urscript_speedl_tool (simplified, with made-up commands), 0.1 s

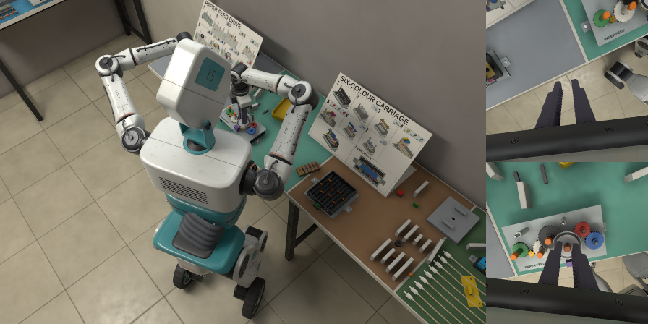R -70 1265 1098, 0 100 0, 33 0 -94, 19. L -273 1212 1221, 0 100 0, 39 0 -92, 19. Base. Camera 2150, -5 82 57, 100 6 0

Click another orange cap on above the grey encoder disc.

right: speedl(in_tool([0.000, 0.000, 0.000, 0.00, 0.00, 0.00]), a=5)
right: rq_move(202)
left: speedl(in_tool([0.000, 0.000, 0.000, 0.00, 0.00, 0.00]), a=5)
left: rq_move(218)
set_base([0.000, 0.000, 0.00])
